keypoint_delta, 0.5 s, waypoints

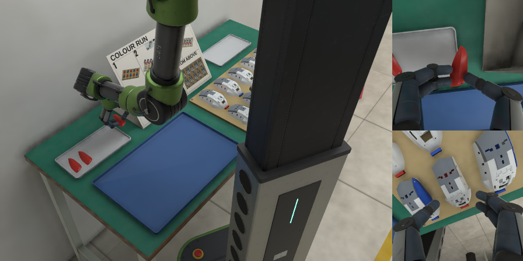R 264 983 1192, -2 100 3, 87 0 49, 68, tips 0 -43 145, 12 42 147, -12 42 147. L -277 990 1040, 3 100 2, 78 -4 62, 18, tips 0 18 129, 12 -17 131, -12 -17 130. Base. Camera 1050, 0 70 71, 100 0 0

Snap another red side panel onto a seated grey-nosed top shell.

R502542500494499496502501501t500500500i500500500m500500500 L500500500497500497504500503t500499500i500502500m500501499 B500500500
